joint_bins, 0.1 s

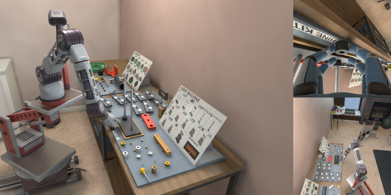R joints 13 45 114 55 49 118, 762 43 42, -2 64 -77, -100 -3 0, 32, tips 18 -24 146, 18 24 147, -18 24 146, -18 -24 146. Torso joints 418. Base. Camera 1455 -861 798, -41 80 -44, 88 47 4

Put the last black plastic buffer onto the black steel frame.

128 128 128 128 128 128 62 128 126 128 128 130 128 128 127 128 128 129 128 128 128 128 128
